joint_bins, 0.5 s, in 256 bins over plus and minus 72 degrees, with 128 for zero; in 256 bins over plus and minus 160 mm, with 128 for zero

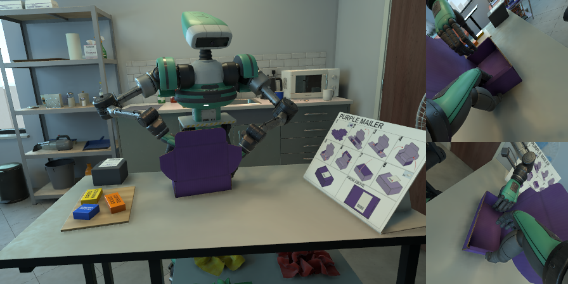R joints 28 67 -36 114 92 -61 -48, 403 -212 99, 1 0 -100, 25 97 0, 74, tips 15 2 124, 21 92 125, 4 92 125, -13 92 122, -28 93 108. L joints 51 27 -67 87 83 -59 -53, 429 -31 19, -1 -7 -100, 9 99 -7, 5, tips 16 -43 121, 20 -63 126, 4 -63 125, -13 -63 120, -28 -62 109. Torso joints 284. Base. Camera 1439 -339 456, -94 24 -25, 26 97 -5

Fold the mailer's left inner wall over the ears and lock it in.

105 144 137 139 139 169 136 199 128 128 128 128 128 128 128 128 128 128 128 128 128 128 128 128 128 128 128 128 128 128 0 128 128 128 128 128 128 128 128 128 129 129 128 129 129 128 128 128 128 128
